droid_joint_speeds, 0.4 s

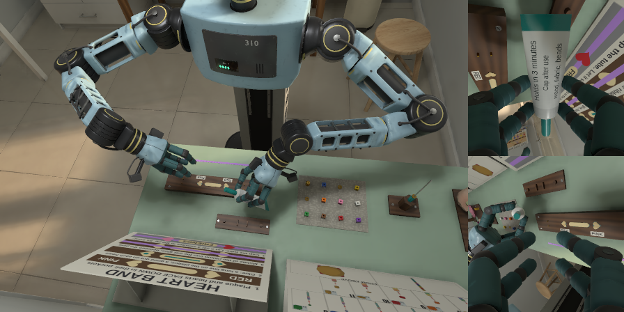R joints 72 59 -68 115 112 -69 147, 418 -88 184, -7 65 -76, -13 -76 -64, 23, tips 19 -19 131, 19 20 132, -19 19 131, -19 -20 131. L joints 46 60 -63 137 -133 56 91, 429 73 105, 48 -50 -72, 87 37 33, 31, tips 19 23 131, 19 -23 131, -19 -20 131, -19 21 131. Torso joints 634. Base. Camera 726 203 862, -46 -22 -86, -26 96 -10

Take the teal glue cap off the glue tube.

[-0.09, -0.08, -0.08, 0.00, -0.06, 0.20, 0.27, 0.79, 0.000, 0.000, 0.000, 0.000, 0.000, 0.000, 0.000, 0.000, 0.000, 0.000, 0.000, 0.000, -0.11, -0.44, -0.14, -0.11, -0.55, 0.08, 0.26, 0.85, 0.000, 0.000, 0.000, 0.000, 0.000, 0.000, 0.000, 0.000, 0.000, 0.000, 0.000, 0.000, 0.001, 0.000, 0.000, 0.000]
